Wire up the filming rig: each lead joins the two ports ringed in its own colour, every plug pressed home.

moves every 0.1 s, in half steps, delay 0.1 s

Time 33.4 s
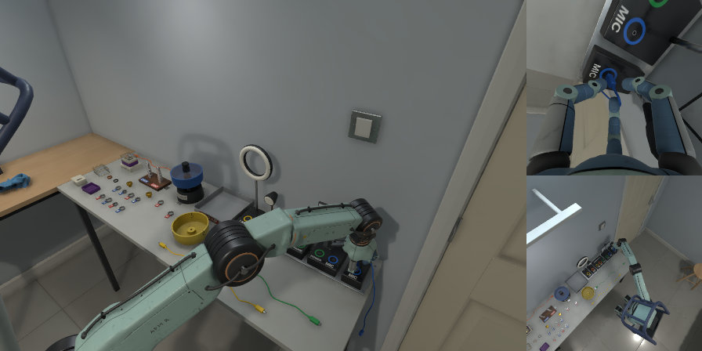C533 R569681404518595525555469578027t500479647i519511647m481511647e479610352

hold
hold
hold
R498486496500498498500t500497500i502501500m498501500
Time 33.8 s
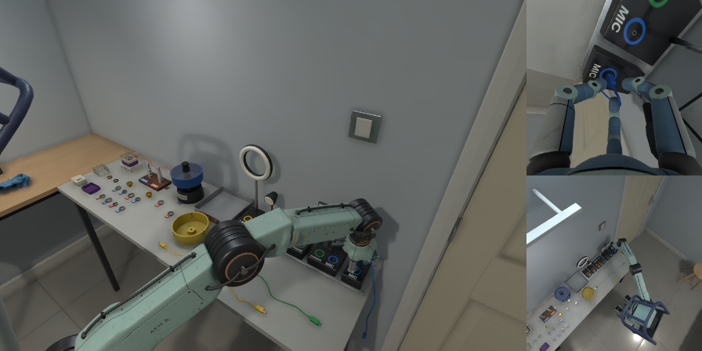C533 R569681404518595525555469578027t500479647i519511647m481511647e479610352

R497472492498492496500
R497470492497480490500
R503476494496468481500m499501500
R509482495494464479500
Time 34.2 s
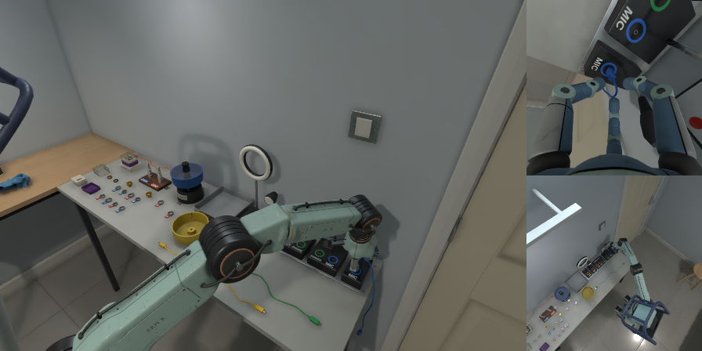C533 R568676403521594526544467584031t500476647i520512647m480512647e477606351

R513486495496464479500
R513490495496470483500
R513490495497480488500
R508494499499490492500
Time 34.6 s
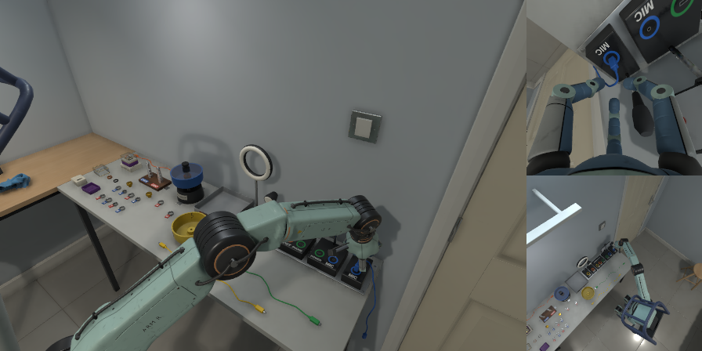C533 R571672402528592529516465592032t500476647i521512647m479512647e475602349

hold
hold
hold
hold
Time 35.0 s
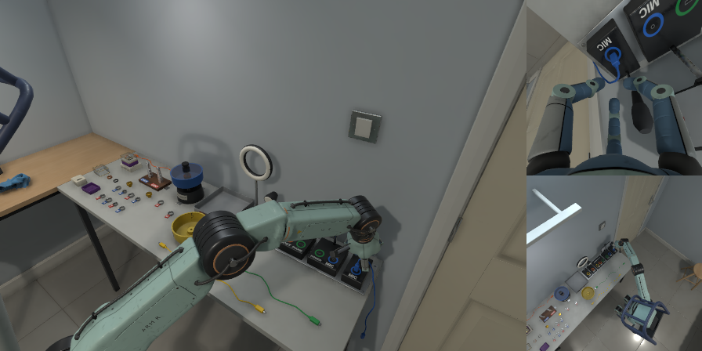C533 R572672402528591530514465593032t500476647i521512647m479512647e475602349

hold
hold
hold
hold
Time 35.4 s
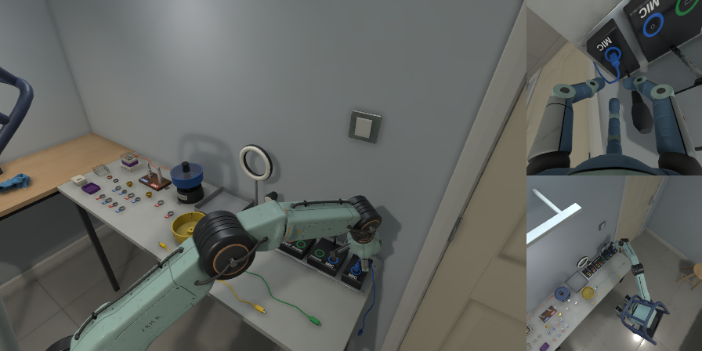C533 R572672402528591530514465593032t500476647i521512647m479512647e475602349

hold
hold
hold
hold
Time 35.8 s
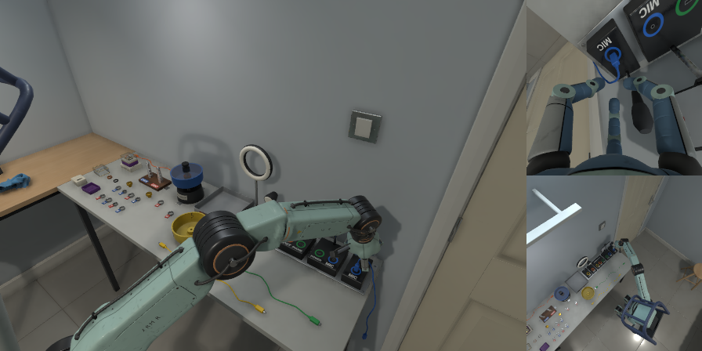C533 R572672402528591530514465593032t500476647i521512647m479512647e475602349

hold
hold
hold
hold
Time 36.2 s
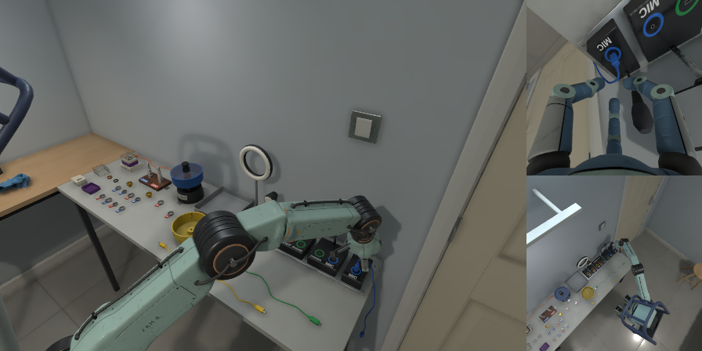C533 R572672402528591530514465593032t500476647i521512647m479512647e475602349

hold
hold
hold
hold
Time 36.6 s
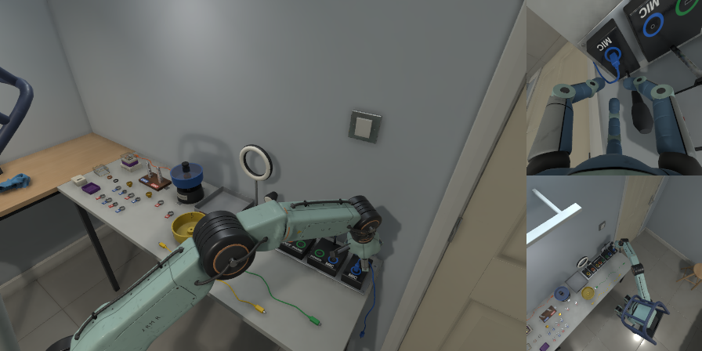C533 R572672402528591530514465593032t500476647i521512647m479512647e475602349

hold
hold
hold
R504516500502500498500
R508534503507500495500
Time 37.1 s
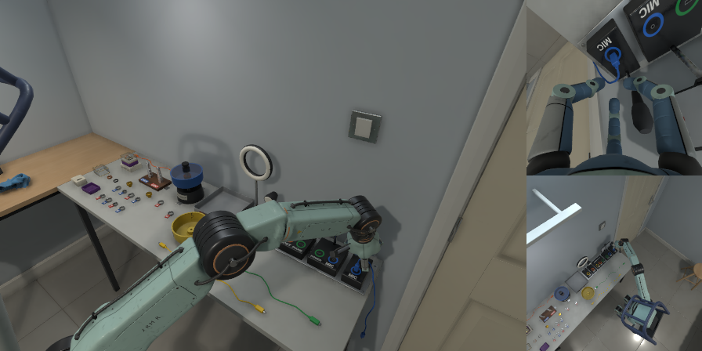C533 R572673402529591530514465593032t500476647i521512647m479512647e475602349

R509542505
R509542507502500496500
R511538511
R509532509
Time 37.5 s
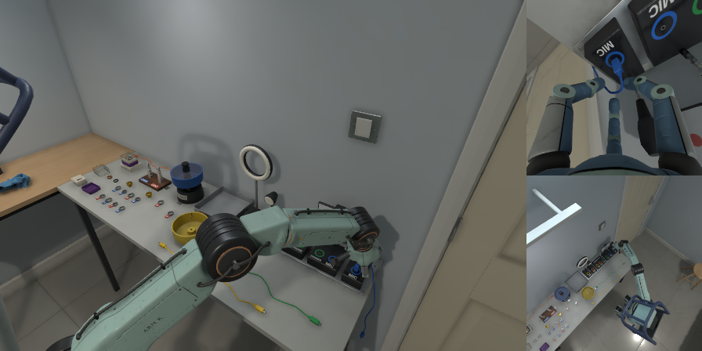C533 R574681404531589533513462592032t500476647i521512647m479512647e477605350

R506516505
R502504502502500500500
hold
Rt500506500i495497500m505497500
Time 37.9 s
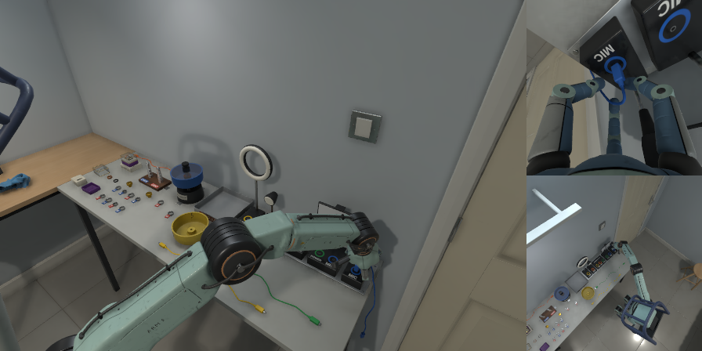C533 R575685405531589533513461591032t500476647i521512647m479512647e478607350

hold
Rt500506500i495497500m505497500
Rt500506500i495497500m505497500
Rt500506500i495497500m505497500
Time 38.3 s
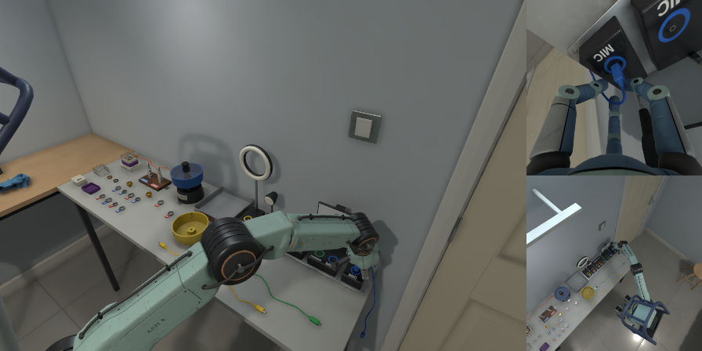C533 R575685405531589533513461591021t500482647i516509647m484509647e478607350

Rt500506500i495497500m505497500
Rt500506500i495497500m505497500
Rt500506500i495497500m505497500
Rt500506499i494497499m505497499
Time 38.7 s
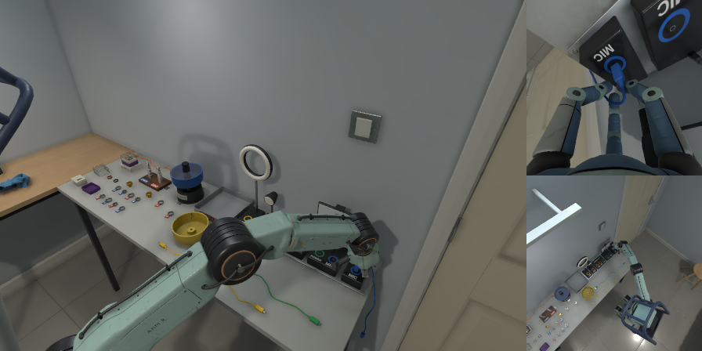C533 R575685405531589533513461591008t500489647i511506647m489506647e478607350

Rt500506499i494497499m506497499
Rt500506499i494497499m505497499
Ri494496499m505497499
Rt500506499i493495499m506496499
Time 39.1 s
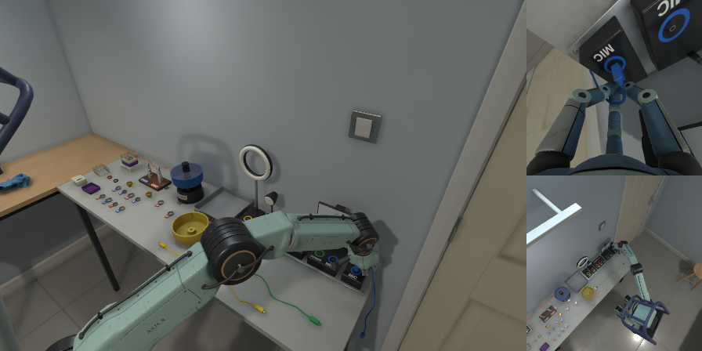C533 R575685405531589533513461591000t500494648i507505648m493505648e478607350

Rm507495499
Rt500507497i492494495m507495496
Rt500513494i485491491m514492492
Rt500518491i479488486m520489487
Rt500519489i477486484m522487485
hold
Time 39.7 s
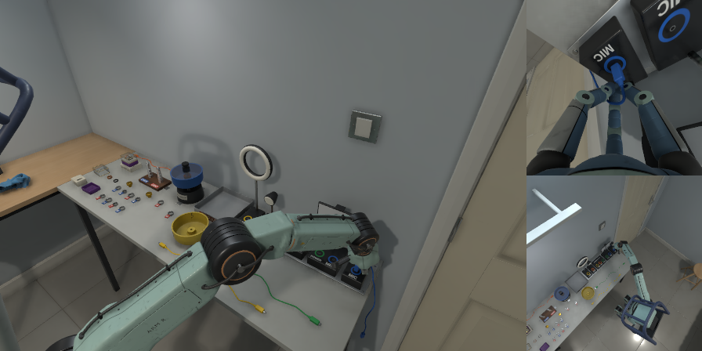C533 R575685405531589533513461591000t500496648i505505649m494504649e478607350

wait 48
R507492493508506497500
R514486483517512492500
R521480474525516489500
R524476471531520490500
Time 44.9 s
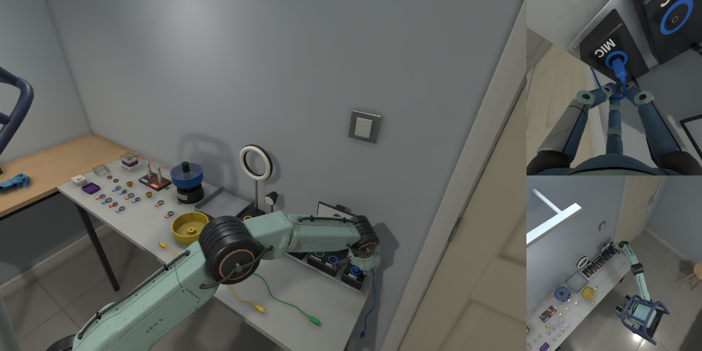C533 R577683403535586537516455588000t500496648i505505649m494504649e477604348

R526476469531520490500
R526476469529520489500
R526478469527520491500
R526480469523518493500
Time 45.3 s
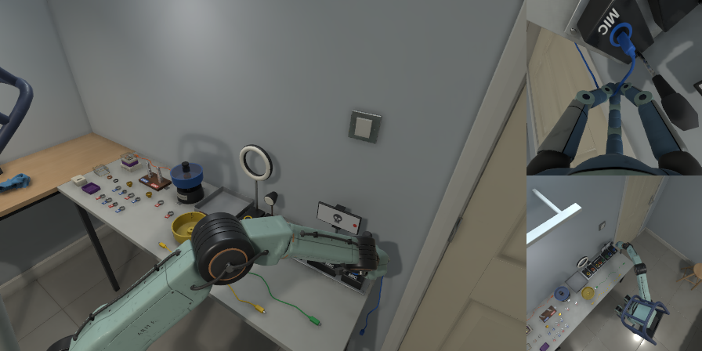C533 R582678398548573549524435573000t500496648i505505649m494504649e475598343

R528480469523516493500m521487485
R526478469523516493500
R528476463525516493500
R531470459525518493500
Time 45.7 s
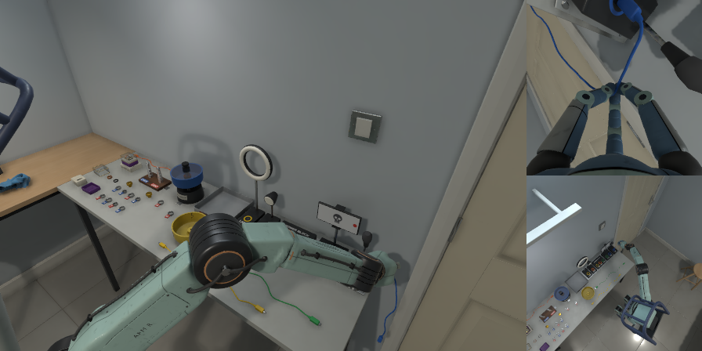C533 R587673391559560554529421555000t500495648i505504649m494504649e475595338

R536462450525518495500
R537454444522518499500
R535448444518518504500
R530446447515516508500
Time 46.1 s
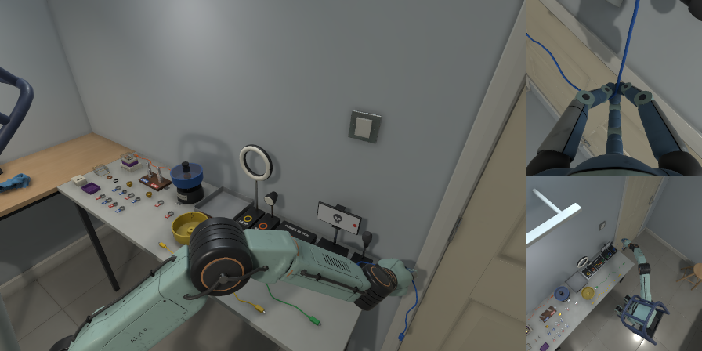C533 R594666381567550555533414538000t500495648i505504649m494504649e476594335

R518440450515514510500
R501436454513514512500
R484434466512514516500
R470438478512514519500
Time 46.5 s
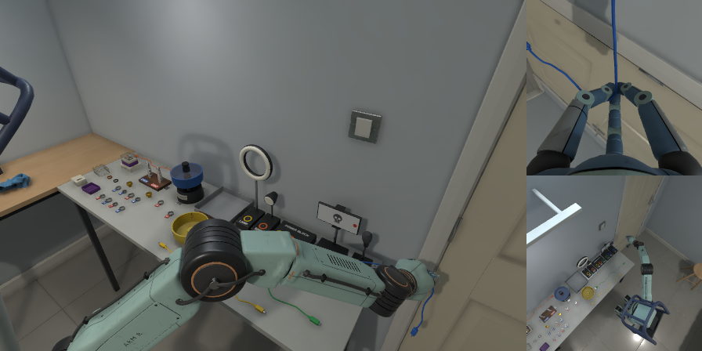C533 R598653370570549553543413524000t500495648i505504649m494504649e474590330

R465446486510512519500
R467456490508510517500
R475466493507508513500
R482476496503506508500
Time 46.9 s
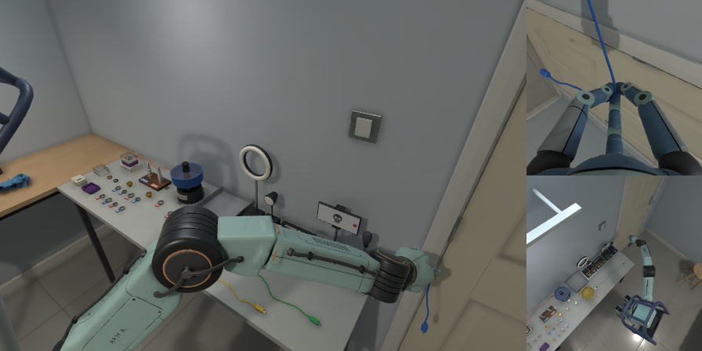C533 R590640367567554550557419512000t500495649i505504649m494504649e464581328

R490488497
R496494500502500502500
hold
R502500498500500500500
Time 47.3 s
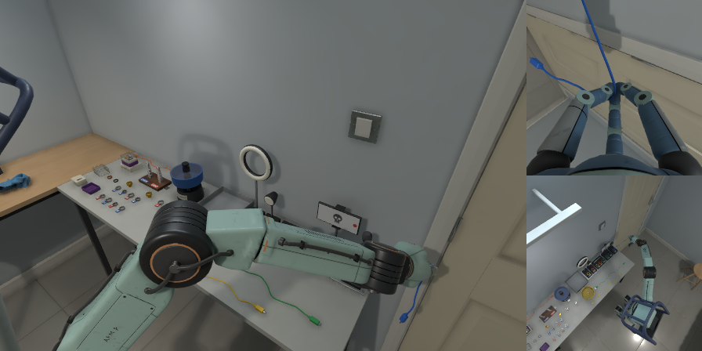C533 R588638366566556550560420510000t500495649i505504649m494504649e463580328

hold
hold
hold
hold
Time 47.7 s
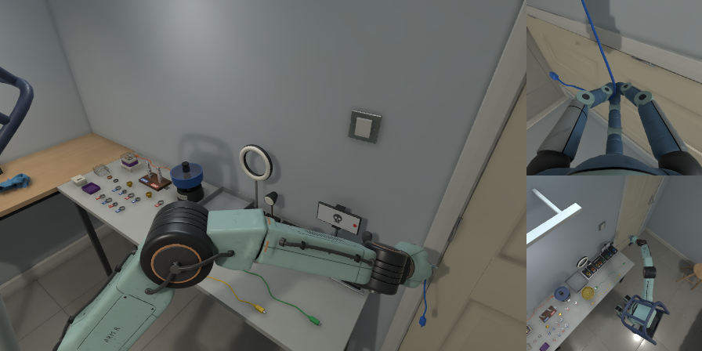C533 R589638366567556550559420510000t500495649i505504649m494504649e463580328

hold
hold
hold
hold
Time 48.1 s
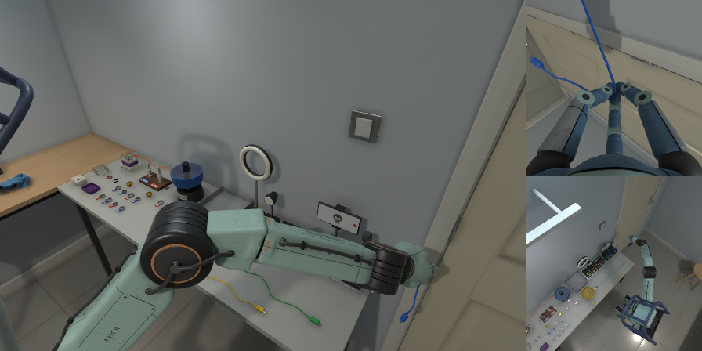C533 R589638366567556550559420510000t500495649i505504649m494504649e463580328

hold
hold
hold
hold
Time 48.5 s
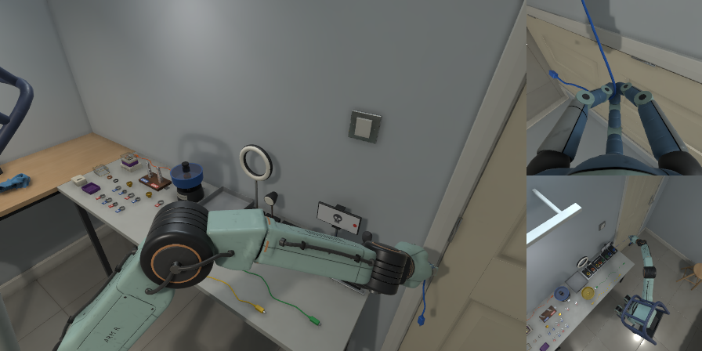C533 R589638366567556550559420510000t500495649i505504649m494504649e463580328

hold
hold
hold
hold
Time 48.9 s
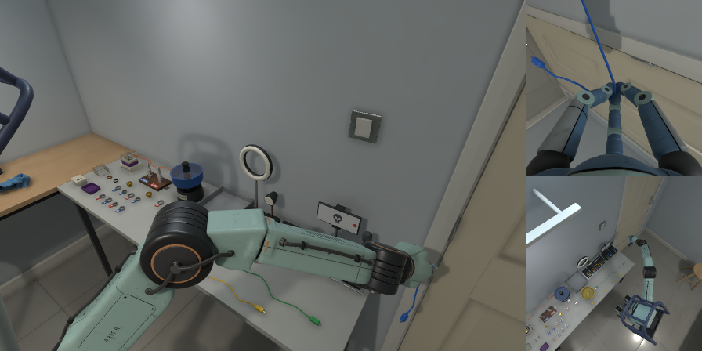C533 R589638366567556550559420510000t500495649i505504649m494504649e463580328

hold
hold
hold
hold
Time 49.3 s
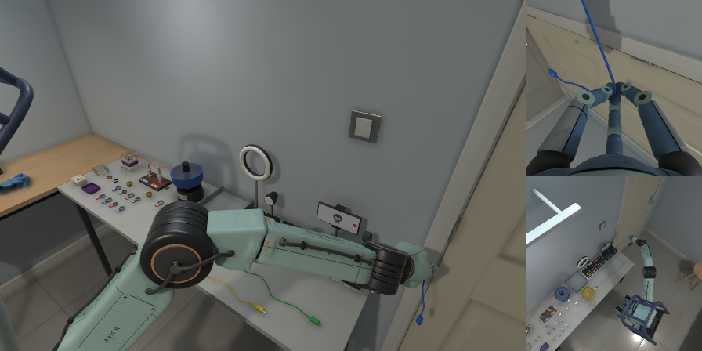C533 R589638366567556550559420510000t500495649i505504649m494504649e463580328

hold
hold
hold
hold
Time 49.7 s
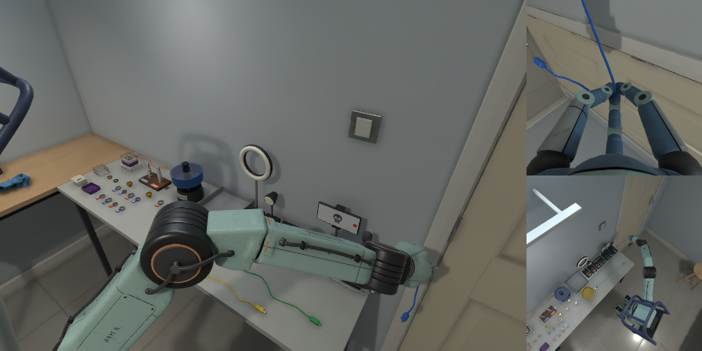C533 R589638366567556550559420510000t500495649i505504649m494504649e463580328

hold
hold
hold
hold
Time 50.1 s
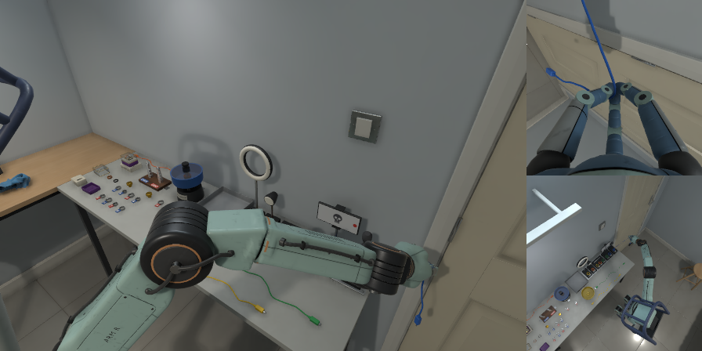C533 R589638366567556550559420510000t500495649i505504649m494504649e463580328

hold
hold
hold
hold
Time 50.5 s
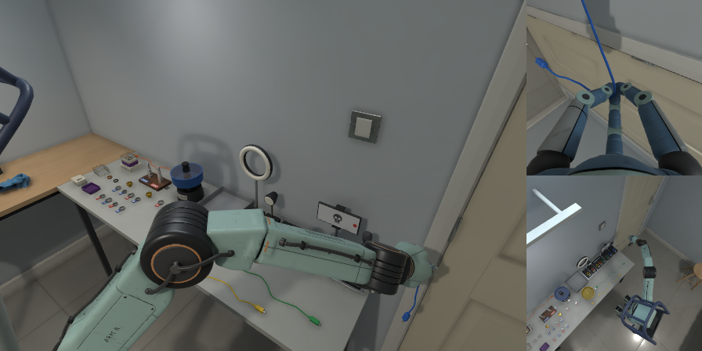C533 R589638366567556550559420510000t500495649i505504649m494504649e463580328

hold
hold
hold
hold
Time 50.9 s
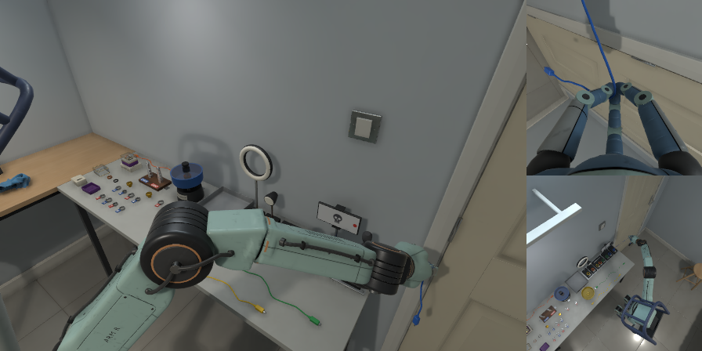C533 R589638366567556550559420510000t500495649i505504649m494504649e463580328

hold
R483494504505504507500
R465488510510510515500
R450484514516516522500
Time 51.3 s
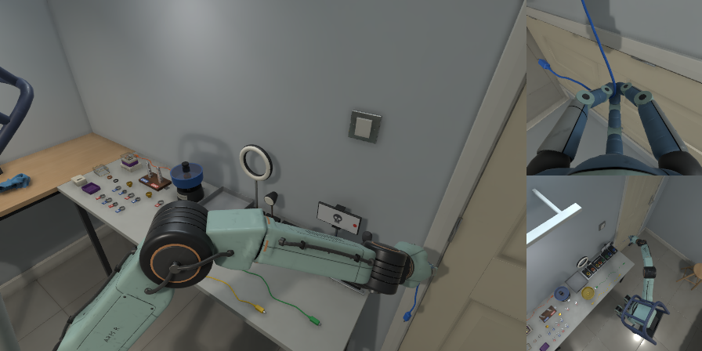C533 R587638367566556550561421508000t500495648i505504649m494504649e462579328

R442482517519518526500
R433482520521520531500
R431482522518522532500
R431484526518524532500
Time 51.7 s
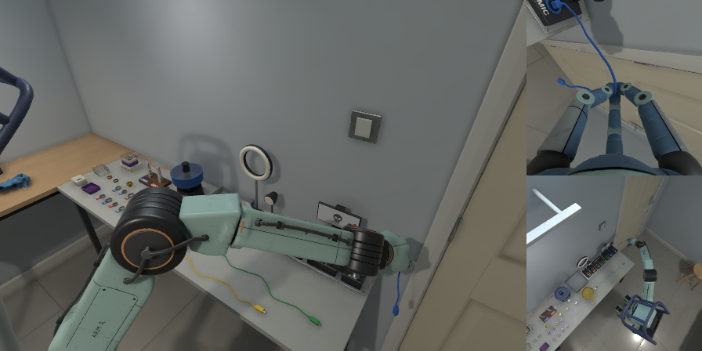C533 R573634371561563549576437486000t500495648i505504649m494504649e450571330

R430488528520526533500
R432492530519526530500
R434496533517524530500
R434500535517524530500
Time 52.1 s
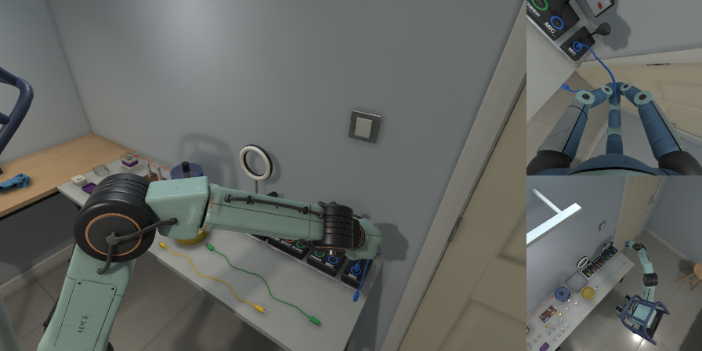C533 R559632376556568547583456466000t500496648i505504649m494504649e442567330

R435504539517526530500
R437506539515526530500
R439508541515526530500
R441510541515528530500
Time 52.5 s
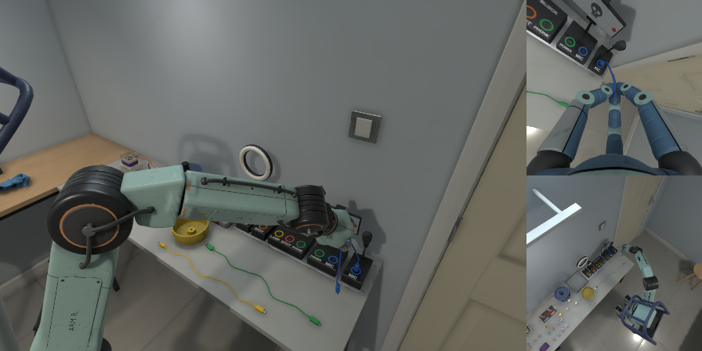C533 R543633386548575545580482443000t500496648i505505649m494504649e432564331

R443512542513528528500
R445514542513528528500
R445516542511528527500
R443516542511528525500
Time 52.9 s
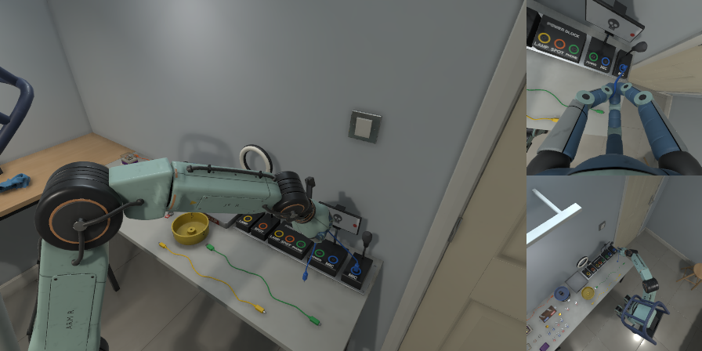C533 R532636394542580543570502428000t500496648i505505649m494504649e429563332

R441516543511530525500
R439516543509530525500
R434520547507528525500
R432522549507528525500
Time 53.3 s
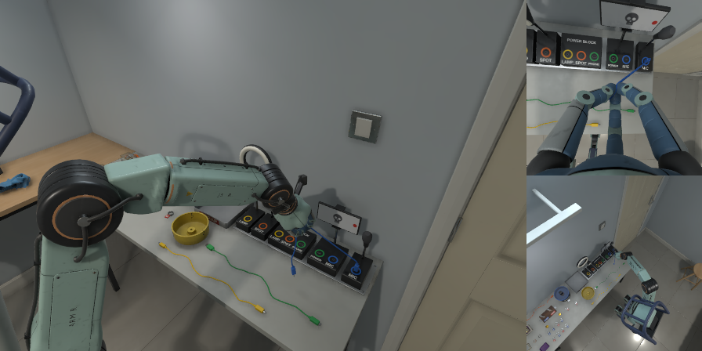C533 R521641403536584540550518415000t500497648i506508650m495505649e427563333

R428522550505528523500i477480482
R424524552503528523500
R419526553503528523500i474476480
R419528553503528523500
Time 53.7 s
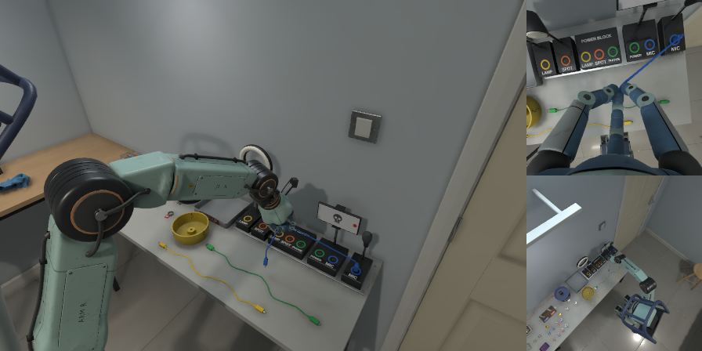C533 R509649414529589535526528407002t500499647i508515652m498509649e428564337

R415526553502528520500
R416520551502526518500
R418514545502522516500t500512493
R423506537501516512500t500508495
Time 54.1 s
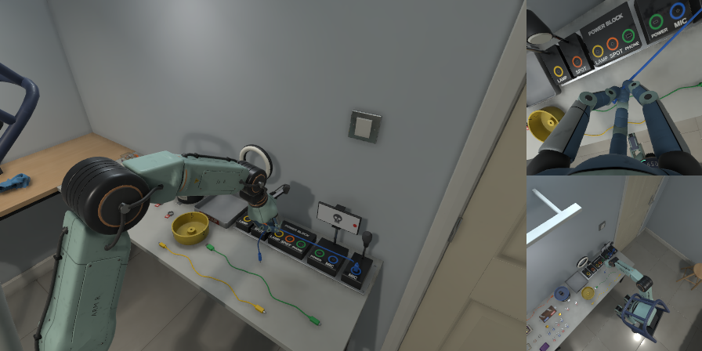C533 R499659423523593530502530405012t500505644i516514654m509514646e431567343

R430498532499512508500i463479478m501478491
R443490522500506504500
R486494500500500498500 B500500500
R490494499
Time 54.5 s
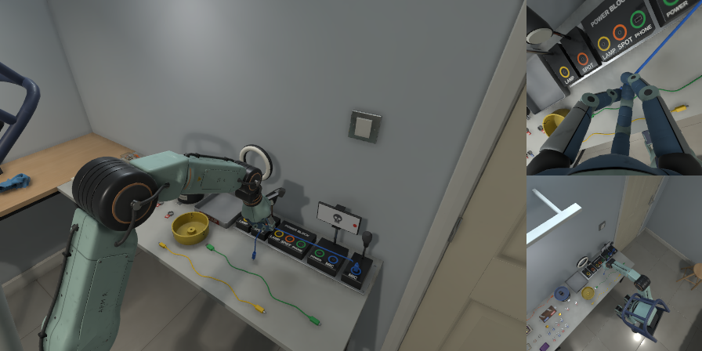C533 R494663428519594528491530405021t500509641i524506654m520512640e431569346

hold
Rm496482495
hold
hold
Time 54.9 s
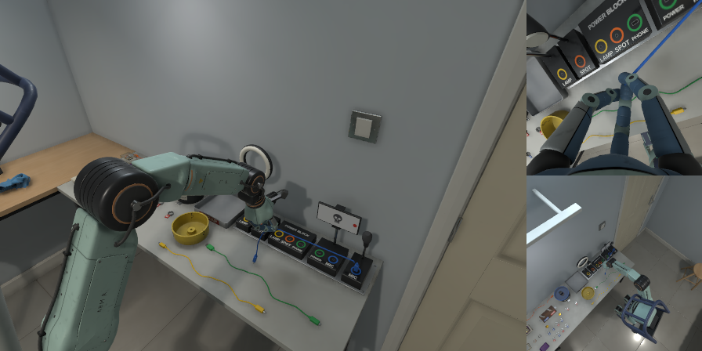C533 R496664426520594528491530405018t500509641i522503653m518510640e433569347

R473488507
R475488507
R475490505
R477490505
hold
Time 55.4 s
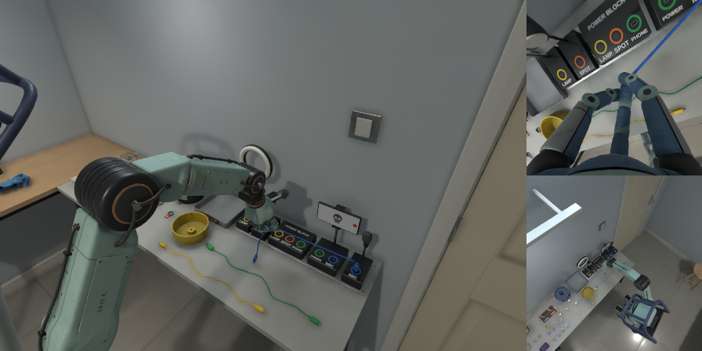C533 R497664426520594528491530405017t500509641i521503653m518510640e433569347

R479490506
hold
R479490506i461487480
R481490506
